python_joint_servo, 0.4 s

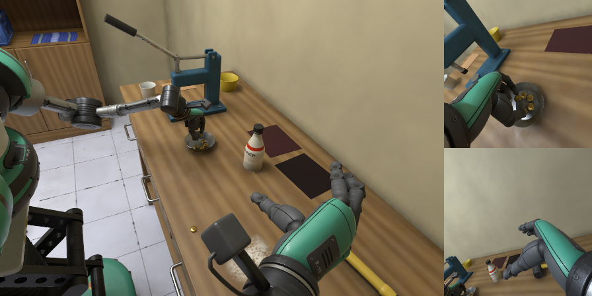R joints 19 50 30 106 -80 58 -152, 515 -359 1188, 38 87 -32, 90 -25 36, 96, tips 15 -12 123, 21 106 124, 4 106 125, -13 107 122, -28 104 102. L joints 47 27 -39 102 10 -102 86, 578 175 887, 14 -15 -98, -66 -75 2, 6, tips 18 -31 106, 18 -60 108, 6 -44 67, -10 -42 60, -21 -41 54. Torso joints 237. Camera 300 -540 1454, 36 69 -63, 91 -42 5
right.servo_j([0.323, 0.872, 0.518, 1.858, -1.400, 1.017, -2.646])
right.gripper.move(0.096)
right.move_thumb(0.015, -0.012, 0.123)
right.move_index(0.021, 0.106, 0.124)
right.move_middle(0.004, 0.106, 0.125)
right.move_ring(-0.013, 0.107, 0.122)
right.move_little(-0.028, 0.104, 0.102)
left.servo_j([0.822, 0.469, -0.686, 1.777, 0.168, -1.781, 1.497])
left.gripper.move(0.006)
left.move_thumb(0.018, -0.031, 0.106)
left.move_index(0.018, -0.060, 0.108)
left.move_middle(0.006, -0.044, 0.067)
left.move_ring(-0.010, -0.042, 0.060)
left.move_little(-0.021, -0.041, 0.054)
torso.move(0.237)

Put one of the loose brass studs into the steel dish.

right.servo_j([0.322, 0.871, 0.518, 1.858, -1.400, 1.018, -2.647])
left.servo_j([0.798, 0.470, -0.676, 1.734, 0.226, -1.735, 1.510])
left.gripper.move(0.004)
left.move_thumb(0.018, -0.032, 0.105)
left.move_index(0.019, -0.057, 0.106)
left.move_middle(0.006, -0.044, 0.066)
left.move_little(-0.021, -0.041, 0.053)
